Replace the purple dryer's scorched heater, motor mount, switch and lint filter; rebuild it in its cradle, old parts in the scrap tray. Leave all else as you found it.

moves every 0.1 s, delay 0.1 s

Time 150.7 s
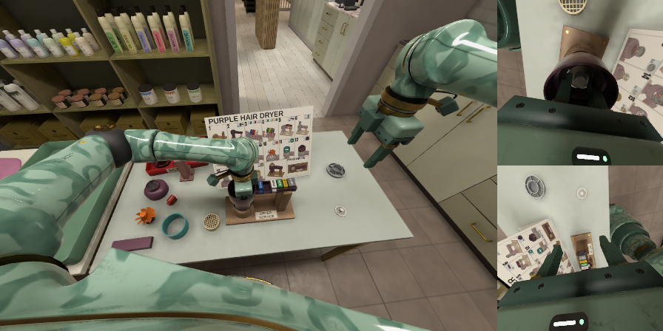C552 R571578321500600500512500401070e621530268 L497629320501600501488499599028e425564316 E512552

L500470500
L499468499
L497473499
L493478500
L483478500
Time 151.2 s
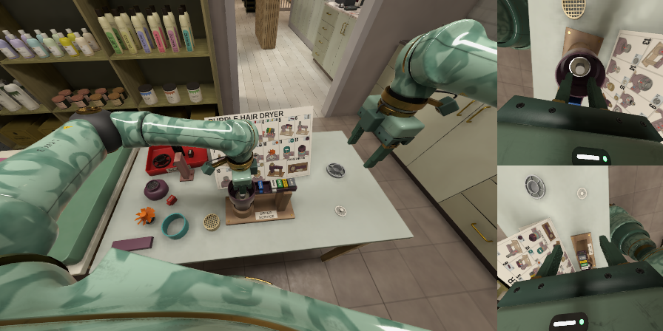C552 R571578321500600500512500401070e621530268 L495615320501600501488499599028e422555319 E512552

L473473501
L464469501500500501500
L459467501
L457467501
L456467501
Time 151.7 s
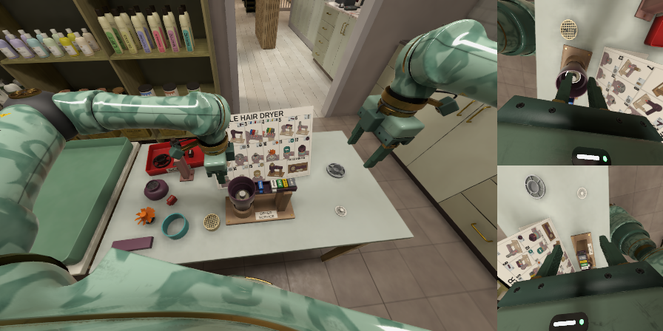C552 R571578321500600500512500401070e621530268 L477598321501600501488499599028e404543314 E512552

L455468501
L455468501
L455468502
L454469502
L453470502
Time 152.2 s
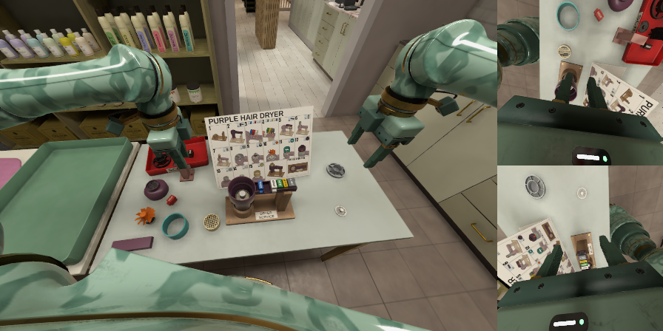C552 R571578321500600500512500401070e621530268 L456583322501600501488499599028e388535302 E512552

L454471501
L458475501
L463480501
L473488501
L482496501
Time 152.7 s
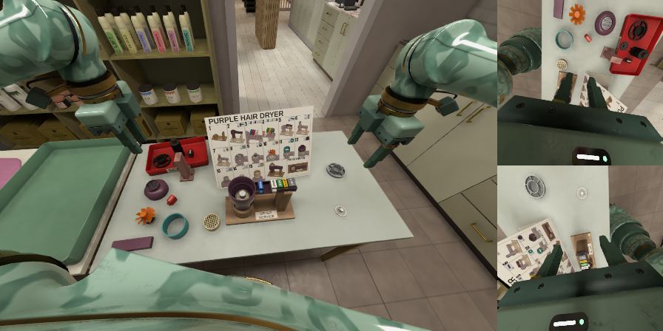C552 R571578321500600500512500401070e621530268 L433570323501600501488499599028e374531283 E512552

L491500501
L497500500
hold
hold
B500500501
B501498509
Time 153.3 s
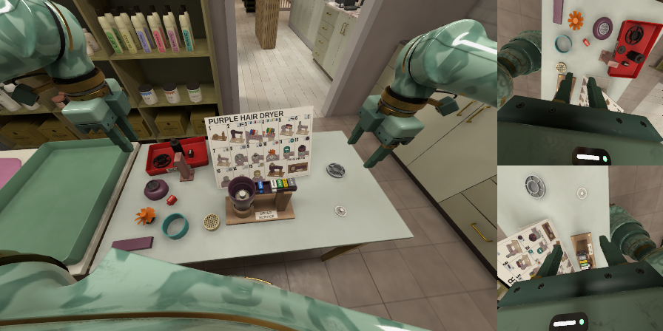C552 R571578321500600500512500401070e621530268 L431570323501600501488499599028e373532282 E512552

B502495525
B503491542
B504488556
B505487564
B506486567
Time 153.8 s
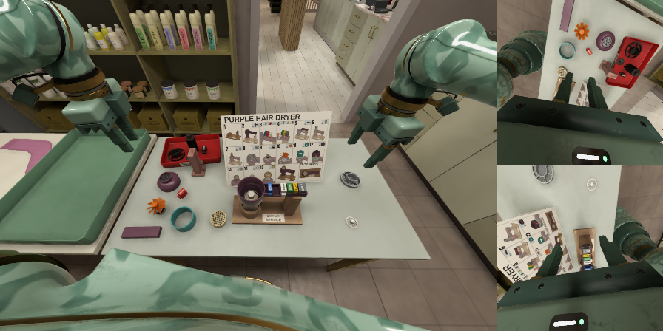C552 R571578321500600500512500401070e621530265 L431570323501600501488499599028e374532285 E512552

B506486565
B505488558
B503491544
B502495527
hold
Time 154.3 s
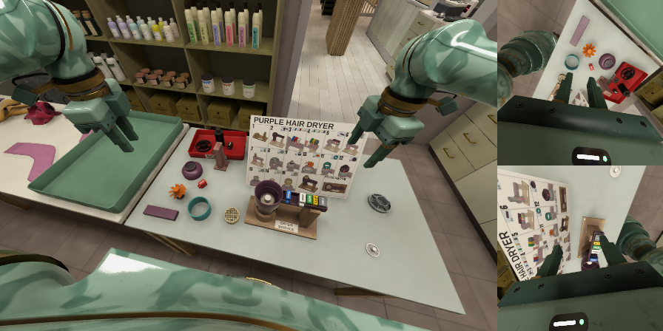C552 R571578321500600500512500401070e621530267 L431570323501600501488499599028e373532283 E512552

hold
hold
hold
hold
hold
R505501500
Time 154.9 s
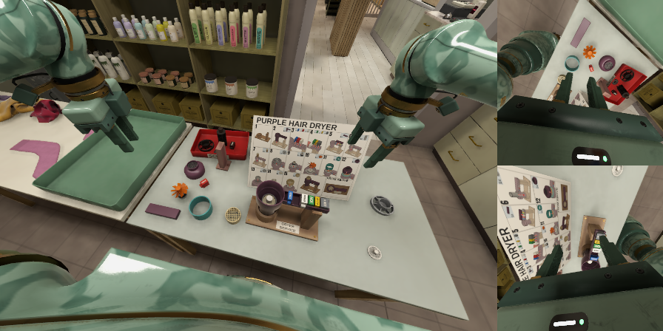C552 R571578321500600500512500401070e621530268 L431570323501600501488499599028e373532282 E512552

R512504500500501500483
R521512500500502500500
R528522500500503500500
R534529500500504500500
R538534500500505499500
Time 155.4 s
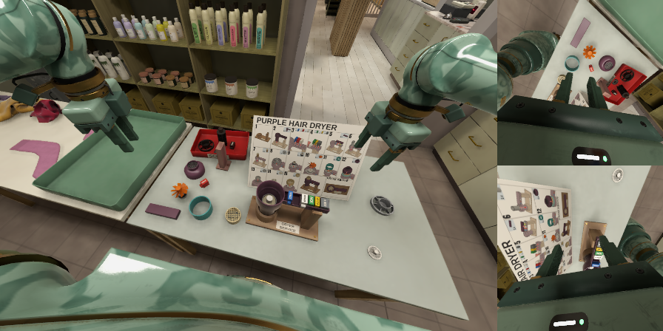C552 R579583322499600500510500400070e624534264 L431570323501600501488499599028e373532282 E512552

R539536501500505499500
R539536501501506499500
R538536500501506500500
R539537500500507500500
R538537500500507499500
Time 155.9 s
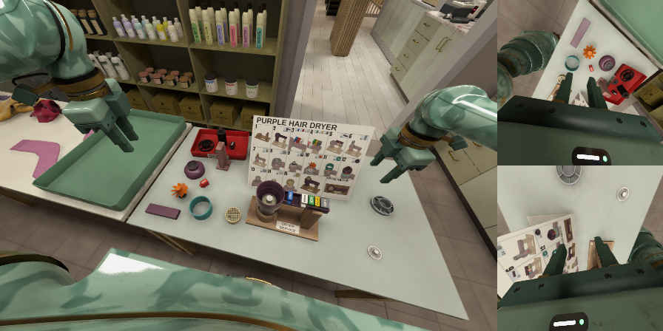C552 R599602322499600500500500400053e629544255 L431570323501600501488499599028e373532282 E512552

R537537501501507499500
R537537501501506499500
R537538501501506499500
R536538501501506499500
R536538501500506499500
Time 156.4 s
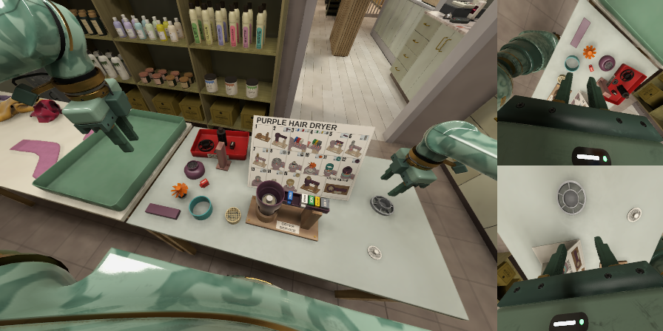C552 R621625323500600500486500401053e628555252 L431570323501600501488499599028e373532282 E512552

R534536501500505500500
R531535501501504500500
R523530501501503499500
R515524501501502499500
R507520501
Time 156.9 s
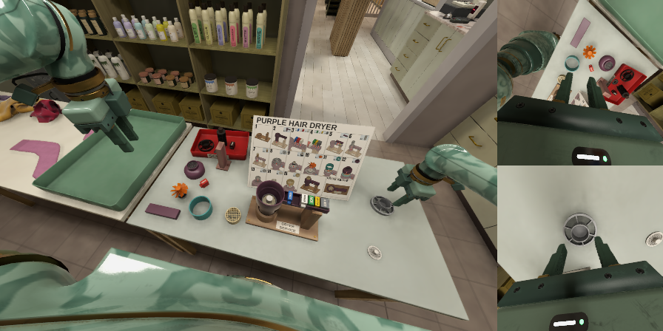C552 R636642323499600499479499402053e624562256 L431570323501600501488499599028e373532282 E512552

R502517501
R500510501
hold
hold
hold
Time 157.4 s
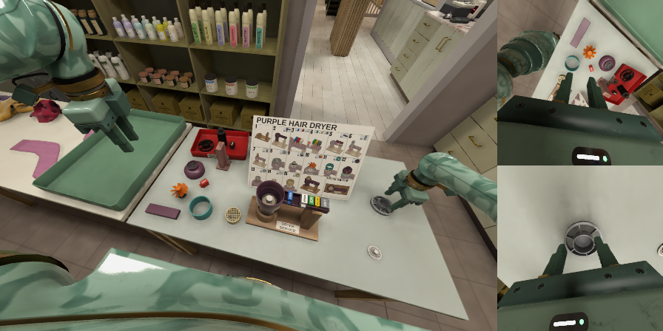C552 R638649324500600500478500402053e620566259 L431570323501600501488499599028e373532282 E512552

hold
R496503499
R493506497
R494512497501500500500
R497515498
R499511499
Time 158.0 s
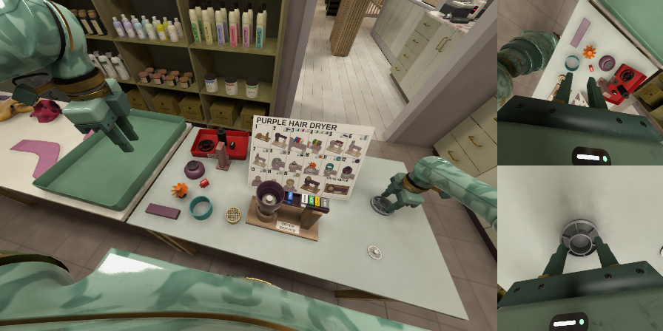C552 R636653323500600501478501402053e620567258 L431570323501600501488499599028e373532282 E512552

hold
hold
R500499500500500500460
R500499500500500500460
R500500500500500500460
R500500499500500500490
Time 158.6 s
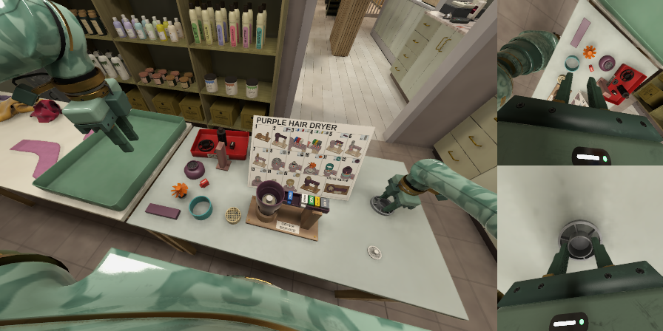C552 R636655323500600501478501402042e619569259 L431570323501600501488499599028e373532282 E512552

R500500499500500500490
R500500500500500500490
hold
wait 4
R500492499
R499484499
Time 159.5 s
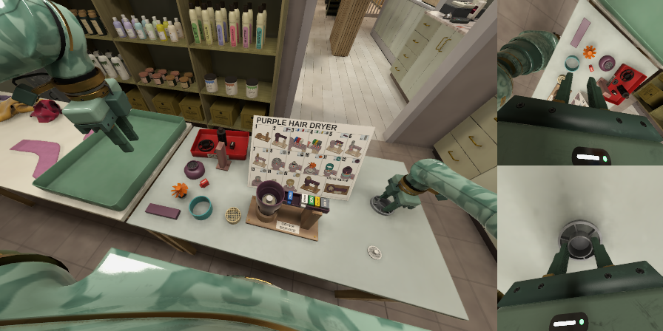C552 R636654323500600501478501402042e620568258 L431570323501600501488499599028e373532282 E512552

R494478500
R486476499500501501500e513483492
R476471499e514481490
R468466498
R462462498
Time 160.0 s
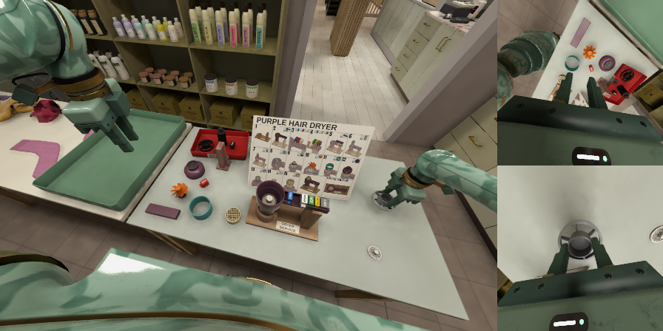C552 R629642323500600501477501403042e625562254 L431570323501600501488499599028e373532282 E512552

R459462498
R457464498
R456466497
R454468497
R452469498
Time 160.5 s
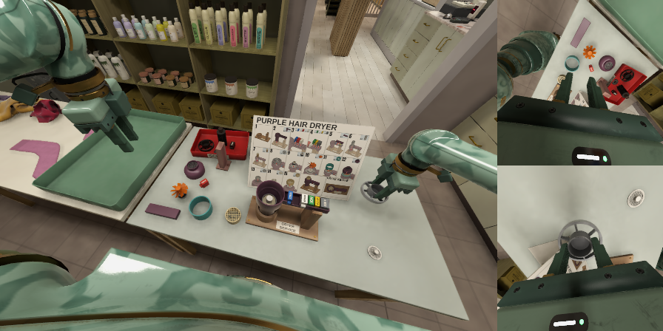C552 R605621321500600501477501403042e629552252 L431570323501600501488499599028e373532282 E512552

R451471498
R450472498499500501500
R449475497
R449476497
R448479497
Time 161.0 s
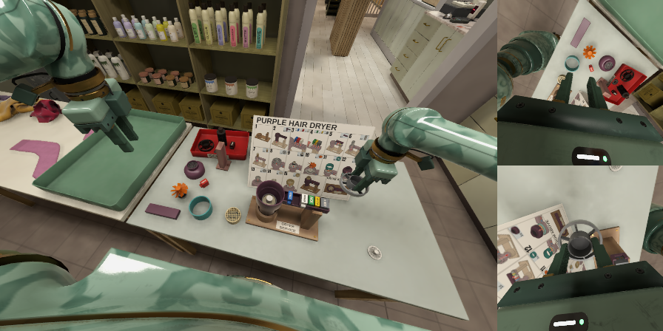C552 R579607319500600501477501403042e625547262 L431570323500600501488499599028e373532282 E512552

R447481497e482485527
R446484497e478486529
R446487497
R446491496
R445493497
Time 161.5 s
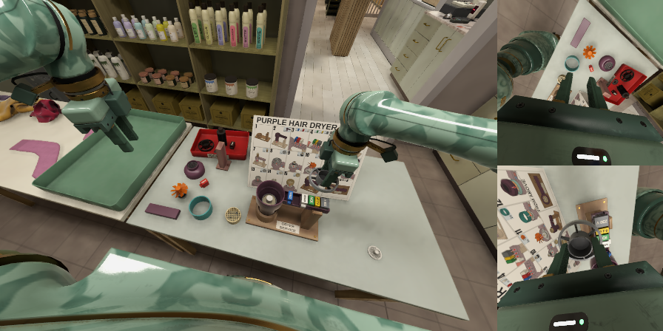C552 R553599318500600501477501403042e615542274 L431570323500600501488499599028e373532282 E512552

R445497497
R445502496
R450507496
R458510497
R471511498
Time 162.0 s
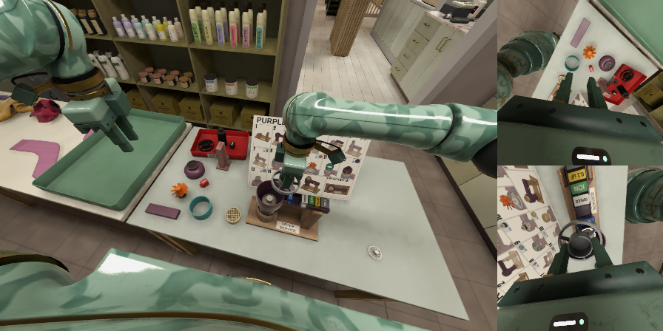C552 R524601316500600500478500403042e592540290 L431570323501600501488499599028e373532282 E512552

R483512499
R493516499
R499518499
R501512499
R500504500
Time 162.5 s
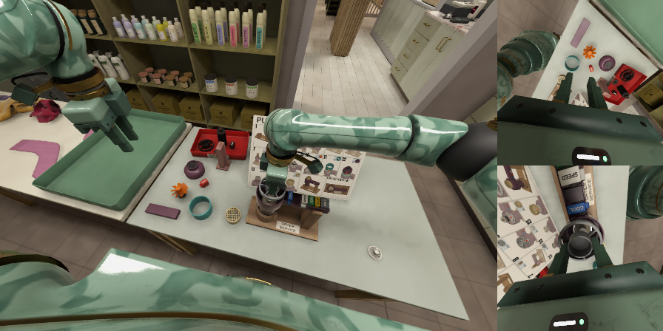C552 R519609315499600500477500403042e588546291 L431570323501600501488499599028e373532282 E512552

hold
hold
hold
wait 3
R499501497
R498504495
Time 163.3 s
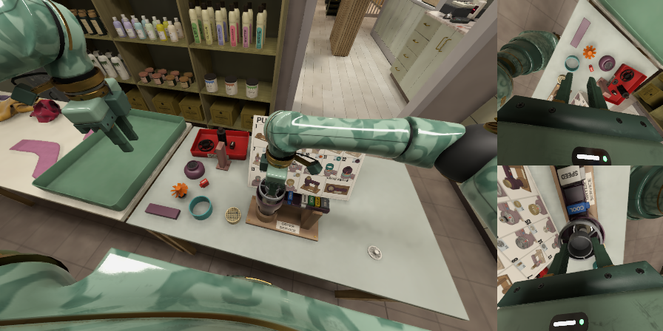C552 R519609315499600501477500403042e588546292 L431570323501600501488499599028e373532282 E512552

R498507496
R499508498
R500508499
R500507499
R501506499499500500500e500508498
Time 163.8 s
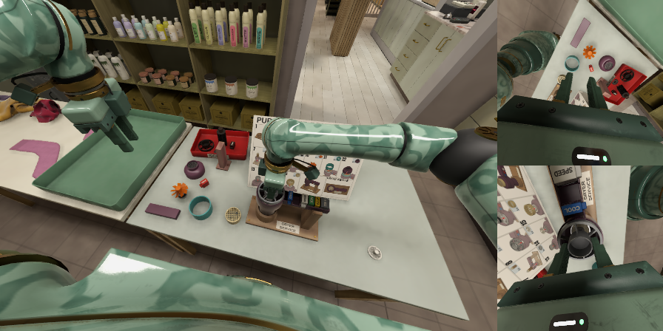C552 R518612314500600501478501403042e587548292 L431570323501600501488499599028e373532282 E512552

hold
R502502500
hold
hold
R502495500
R502489500
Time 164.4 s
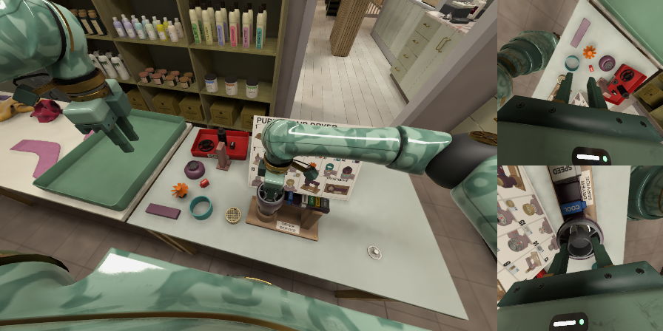C552 R518613314499600500478500402042e587550291 L431570323501600501488499599028e373532282 E512552

R501490500
R500495499
hold
hold
hold
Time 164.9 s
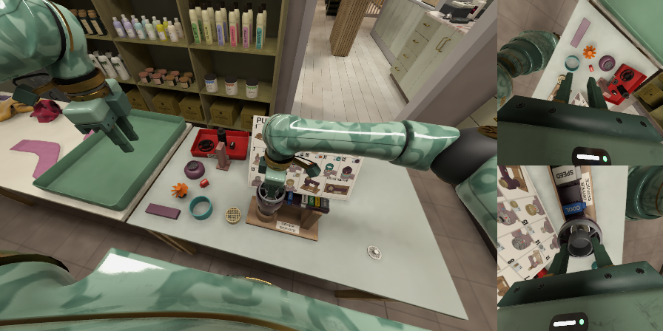C552 R518610314500600500478500403042e587547291 L431570323501600501488499599028e373532282 E512552

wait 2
R498504500
R497509500
R497511500
R499509500
R500505499
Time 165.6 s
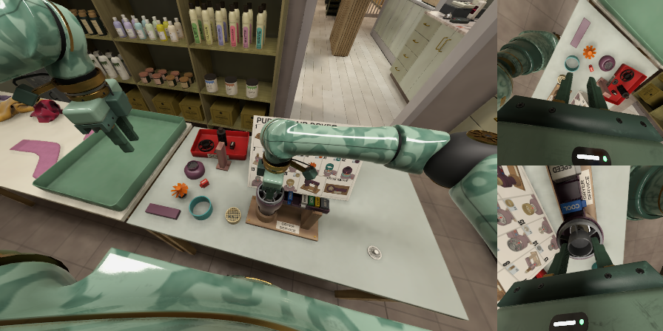C552 R517614314500600500478500403042e586549292 L431570323501600501488499599028e373532282 E512552

hold
hold
hold
R500505500
R500511500
R500513499
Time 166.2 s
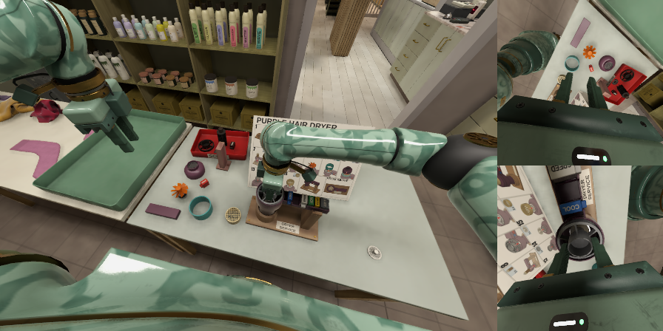C552 R517615314500600500478500403042e586551291 L431570323501600501488499599028e373532282 E512552

R500512499
R500511499
R500510500
hold
hold
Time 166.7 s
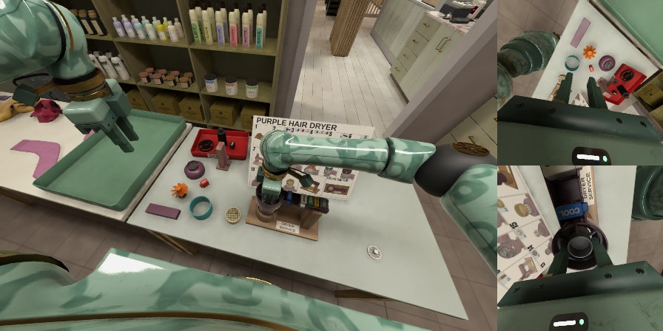C552 R517621315499600500478500403042e586555291 L431570323501600501488499599028e373532282 E512552

hold
R500503500
R500501500
R500500500
R500500500500500500510
R500500500500500500506
hold
R500500499
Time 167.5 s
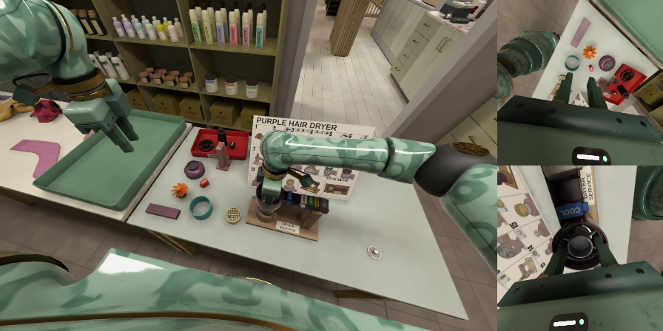C552 R517621315499600500478500403049e586555291 L431570323501600501488499599028e373532282 E512552

hold
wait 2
R500490500 L500504502
R500480500 L500510505500501500512
R501478500 L500521508500503500500
R504482498 L500533510500504500500
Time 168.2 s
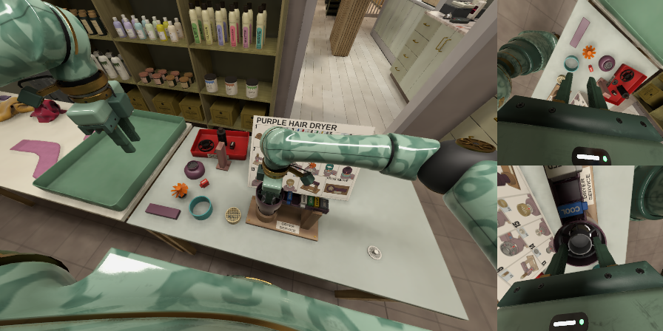C552 R517616314499600500478500402048e586551291 L431573325501600501489499599040e373533283 E512552

R512482496 L500543511500506500500
R521480493 L500548512501508500500
R532477490 L500550512501509500500
R539476487 L500550511501509499500
R543475485499500501500 L500551510501509499500
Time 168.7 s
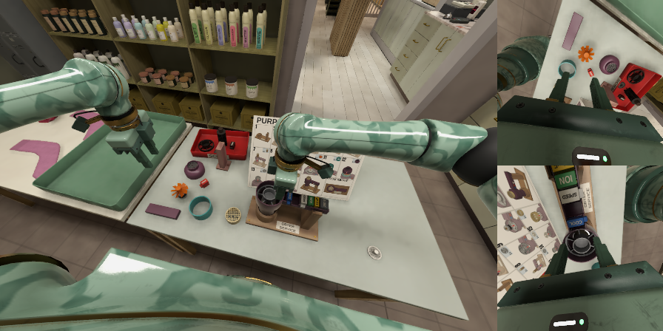C552 R526607312499600500478500403048e595544288 L430595330500600500501500600040e374539285 E512552

R545475485e541487473 L500552509501509500500
R545476485 L500552508501509500500
R545477485 L500551507501508500500
R545477485 L500550505501506500500e509515509
R546478485 L500547503501505500500
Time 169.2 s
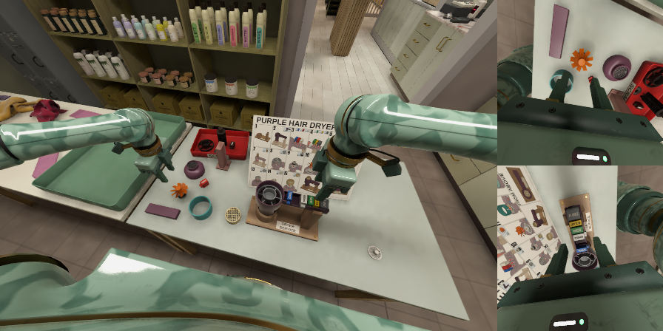C552 R549593304498600500478500402048e616536273 L430622335500600500517500599040e378548289 E512552

R546479485 L500539501501504500500
R546479484 L500528500
R546479484 L500515500
R547481485
R543485486
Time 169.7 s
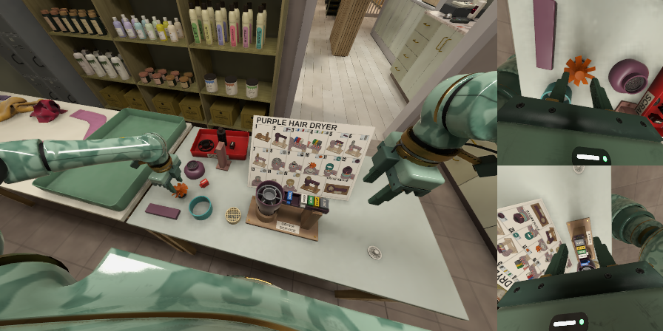C552 R576581296499600500478500402048e633531246 L430640336500600501522499597040e382554292 E512552

R537488488
R526495492
R516500495 L500500500
R508501497
hold
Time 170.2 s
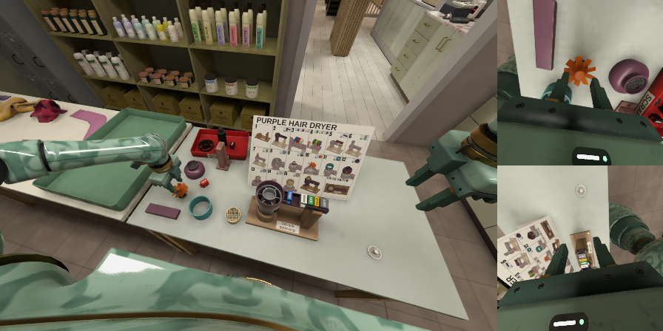C552 R590578291499600500478499402048e636531235 L430640336500600501522499597040e382554292 E512552

hold
R500500500
hold
L500504500
L499509499
L499512499
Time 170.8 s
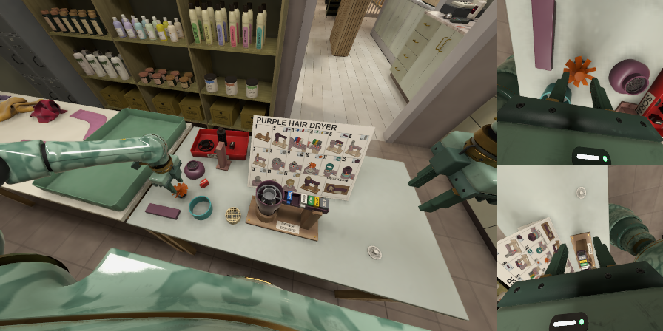C552 R590578291499600500478499402048e636531235 L430642336500600501522499597040e382555292 E512552

L499511500
L500507500
hold
hold
L500499499500500500473
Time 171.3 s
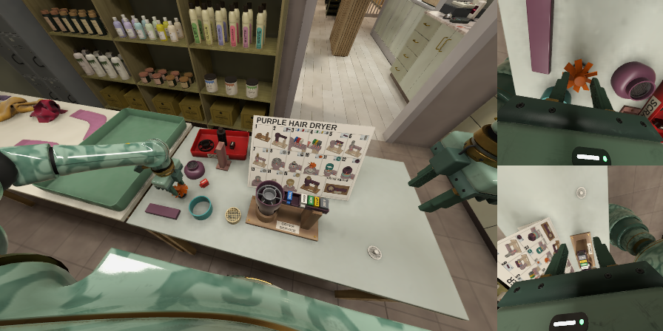C552 R590578291499600500478499402048e636531235 L430646336500600501522499597040e383557292 E512552

hold
hold
hold
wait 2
L500492500500500500490
L501484500
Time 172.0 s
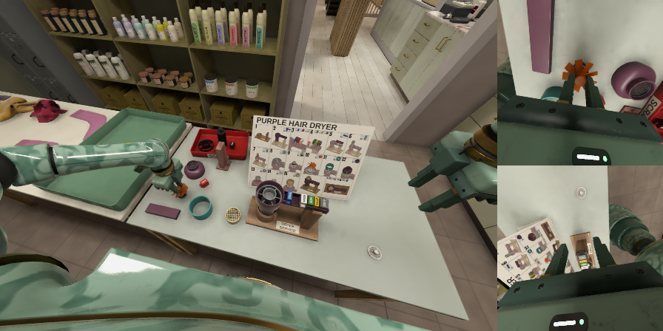C552 R590578291499600500478499402048e636531235 L430645336500600501522499597020e383557292 E512552

L505479499
L512477497
L522473495
L531468493
L537466492
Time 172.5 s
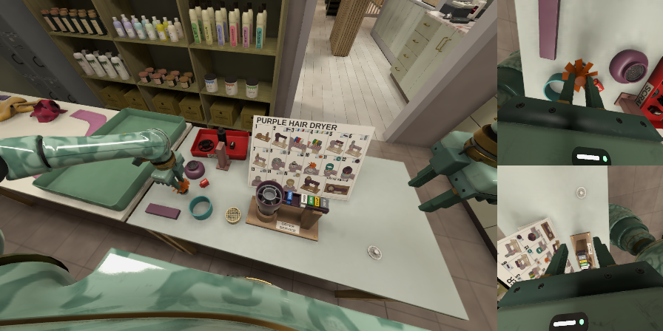C552 R590578291499600500478499402048e637531235 L437633334500600501522499597020e382553293 E512552

L540466491
L542468490
L542470490e523491524
L544471490e527489526
L545472490
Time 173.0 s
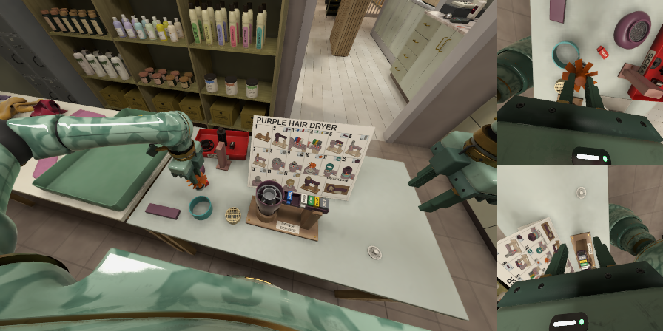C552 R590578291499600500478499402048e637531235 L459616330500600501522499598020e390550303 E512552

L545474489
L546475489
L547476489500500500500
L547478489
L548479489
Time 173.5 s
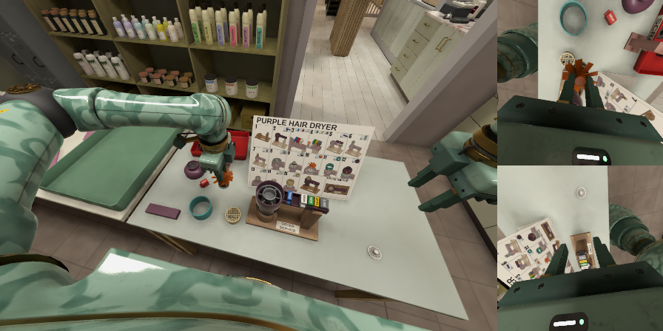C552 R590578291499600499478499402048e636531235 L483603324500600501522499598020e409543316 E512552

L549482489
L550485489500500500500
L549488489
L544492489
L537497491
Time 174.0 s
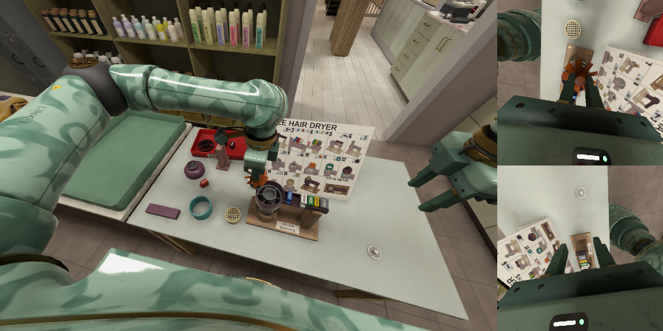C552 R590578291499600500478499402048e636531235 L511595318499600501522499598020e440535323 E512552

L525503494
L513507497
L505513499
L501516500
L499511500
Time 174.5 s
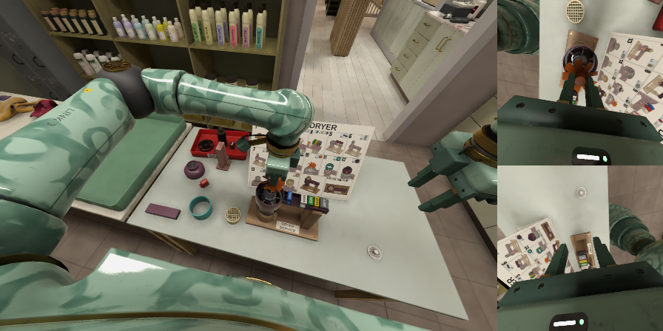C552 R590578291499600500478499402048e636531235 L519599316500600501522499598020e448537323 E512552

L499504499
hold
hold
L500499500
hold
hold
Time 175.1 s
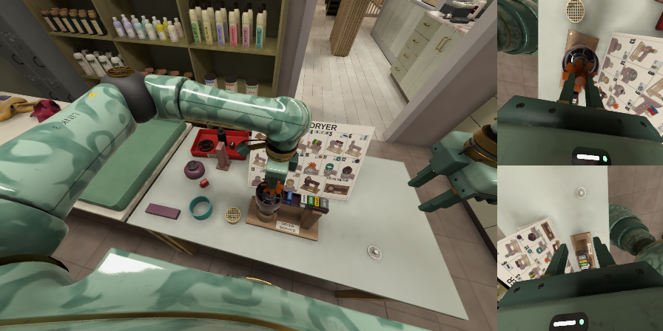C552 R590578291499600500478499402048e636531235 L519602316500600501522499598020e448540323 E512552

hold
L499505500
L498511500500500499500
L498513500e496515499
L499510500
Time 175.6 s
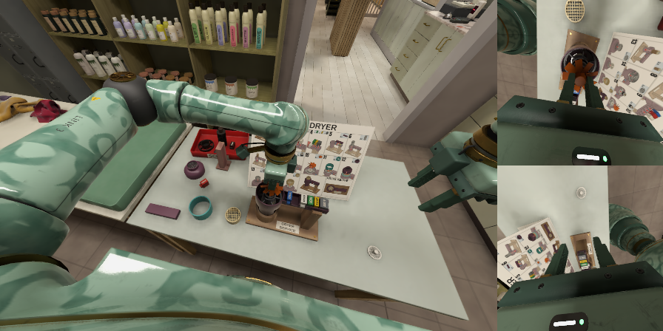C552 R590578291499600500478499402048e636531235 L519605316501600501522499598020e447542323 E512552

L499505499
hold
L500499499
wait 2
L500504500
L500508500
